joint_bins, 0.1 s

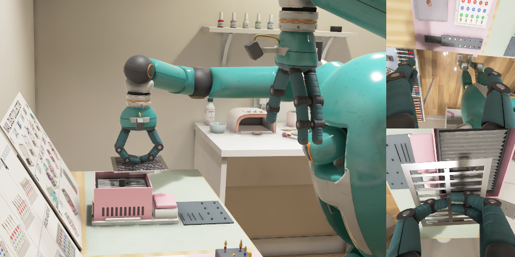R joints 90 57 -51 91 84 -103 54, 547 -204 114, -1 -1 -100, 100 -5 -1, 1, tips 0 -12 130, 12 6 130, -12 7 130. L joints 115 94 -56 114 -60 111 -35, 384 302 318, 0 0 -100, 0 -100 0, 126, tips 0 75 145, 12 -74 147, -12 -74 147. Torso joints 419. Base. Camera 746 1070 481, -25 -95 -21, -97 25 4

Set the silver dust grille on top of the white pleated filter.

133 119 126 115 125 129 124 0 128 128 128 128 128 128 128 128 128 128 128 128 128 128 128 128 255 128 128 128 128 128 128 128 128 128 128 128 128 128
